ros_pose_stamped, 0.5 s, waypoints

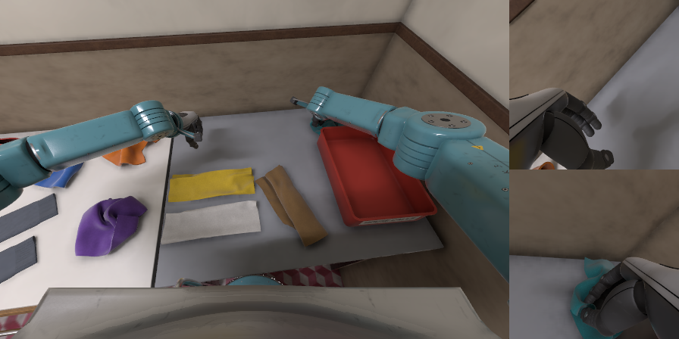R 699 -239 18, 14 4 -99, 73 -68 7, 4, tips 16 40 122, 20 57 124, 4 60 125. L 570 187 73, 7 -4 -100, -100 6 -7, 33, tips 15 -23 124, 21 -71 125, 4 -71 125. Base. Head 0 57. Camera 143 0 555, 54 0 -84, 0 -100 0
right_pose: {position: {x: 0.6989, y: -0.2392, z: 0.0179}, orientation: {x: 0.914, y: 0.400, z: 0.072, w: 0.009}}
right_gripper: {position: 0.0040}
right_thumb: {thumb_x: 0.0162, thumb_y: 0.0396, thumb_z: 0.1223}
right_index: {index_x: 0.0205, index_y: 0.0572, index_z: 0.1238}
right_middle: {middle_x: 0.0041, middle_y: 0.0600, middle_z: 0.1245}
left_pose: {position: {x: 0.5701, y: 0.1869, z: 0.0734}, orientation: {x: -0.686, y: 0.727, z: -0.039, w: 0.009}}
left_gripper: {position: 0.0329}
left_thumb: {thumb_x: 0.0149, thumb_y: -0.0229, thumb_z: 0.1244}
left_index: {index_x: 0.0209, index_y: -0.0710, index_z: 0.1252}
left_middle: {middle_x: 0.0042, middle_y: -0.0705, middle_z: 0.1252}
base: {forward: 0.0000, left: 0.0000, turn_left: 0.000}
head: {pan: -0.001, tilt: 1.000}

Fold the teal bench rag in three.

right_pose: {position: {x: 0.6927, y: -0.2285, z: 0.0341}, orientation: {x: 0.914, y: 0.399, z: 0.071, w: 0.007}}
right_gripper: {position: 0.0000}
right_thumb: {thumb_x: 0.0162, thumb_y: 0.0431, thumb_z: 0.1212}
right_index: {index_x: 0.0203, index_y: 0.0549, index_z: 0.1230}
right_middle: {middle_x: 0.0041, middle_y: 0.0580, middle_z: 0.1235}
left_pose: {position: {x: 0.5703, y: 0.1868, z: 0.0732}, orientation: {x: -0.686, y: 0.727, z: -0.038, w: 0.008}}
left_gripper: {position: 0.0333}
left_thumb: {thumb_x: 0.0151, thumb_y: -0.0226, thumb_z: 0.1244}
left_index: {index_x: 0.0209, index_y: -0.0705, index_z: 0.1253}
left_middle: {middle_x: 0.0042, middle_y: -0.0707, middle_z: 0.1251}
base: {forward: -0.0001, left: 0.0000, turn_left: 0.000}
